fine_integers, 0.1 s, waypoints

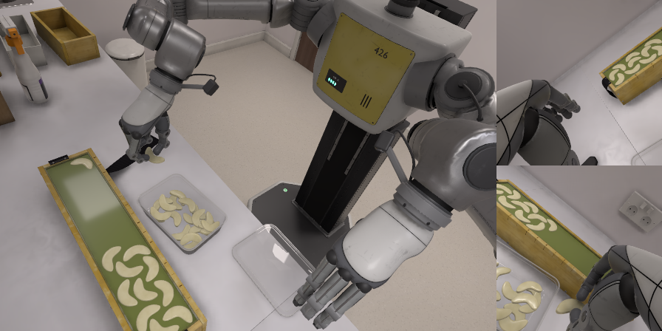R 659 -105 116, 0 5 -100, 99 15 1, 3, tips 17 38 123, 18 66 123, 7 48 70, -11 46 62. L 595 318 208, 0 0 -100, -100 0 0, 104, tips 9 10 133, 25 -112 135, 7 -113 135, -11 -113 131. Camera 856 344 632, -51 -45 -74, -76 63 14
65892,-10511,11623,-20244,-23585,-552,319,1746,3752,12286,1843,6589,12346,685,4792,6992,-1128,4574,6202,59513,31789,20813,22204,-22195,-30,10370,877,991,13309,2492,-11245,13485,653,-11257,13531,-1132,-11316,13132

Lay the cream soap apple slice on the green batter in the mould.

74845,-7552,12623,-20136,-23379,-1349,0,1731,4234,12086,1922,6222,12148,687,4794,6985,-1126,4577,6195,59486,31760,20820,22202,-22193,-8,10370,877,991,13309,2491,-11245,13485,653,-11257,13531,-1132,-11315,13132
